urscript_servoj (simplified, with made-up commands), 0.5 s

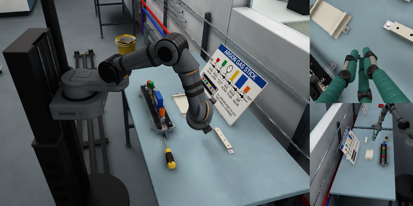R joints 2 29 52 105 34 61 2, 570 -5 65, 11 64 -76, 99 -5 11, 13. Torso joints 787. Base. Camera 384 -911 846, -1 81 -59, 100 1 0
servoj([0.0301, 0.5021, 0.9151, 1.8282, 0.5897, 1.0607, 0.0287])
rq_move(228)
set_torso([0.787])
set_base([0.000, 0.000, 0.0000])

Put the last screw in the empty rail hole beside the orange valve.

servoj([0.2207, 0.6000, 1.1141, 1.9431, 0.4430, 1.3816, -1.2981])
rq_move(234)
